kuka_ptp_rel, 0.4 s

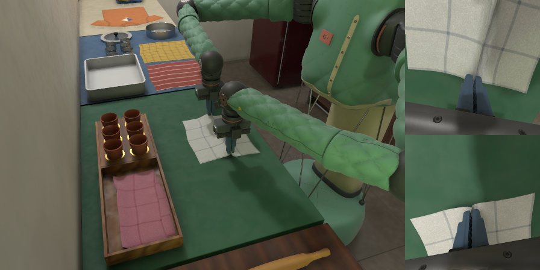R joints 79 49 -92 127 -102 86 0, 587 -145 31, 0 0 -100, -98 19 0, 2. L joints 79 41 -91 120 79 -87 -22, 634 89 31, 0 0 -100, -98 19 0, 2. Torso joints 569. Base. Camera 1078 771 709, -35 -71 -61, -90 45 0

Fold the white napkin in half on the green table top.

R: PTP_REL {A1 5.42, A2 0.30, A3 3.41, A4 5.84, A5 7.45, A6 4.31, A7 4.97}
R: GRIP(4.4)
L: PTP_REL {A1 4.99, A2 2.07, A3 3.15, A4 6.30, A5 6.67, A6 -3.93, A7 3.77}
L: GRIP(4.4)
SET_torso({t1 -1.6})
